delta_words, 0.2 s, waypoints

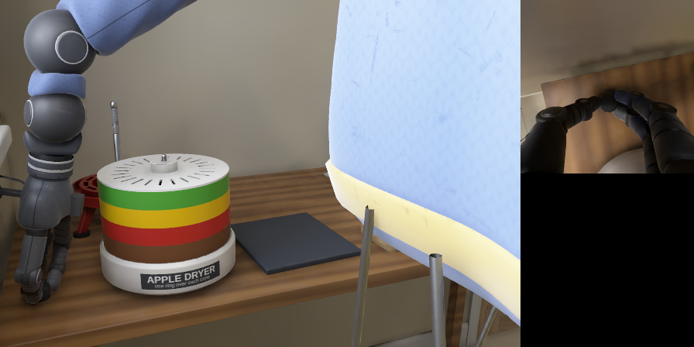R -336 374 679, -21 98 0, -9 -2 100, 21, tips 0 -22 176, 15 21 178, -15 21 178. Base. Camera 400, 0 28 96, 100 0 0

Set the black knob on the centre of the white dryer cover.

R right 7 up 10 near 10 tipleft 1 close 15t500513495i500489497m500487496 B500500500
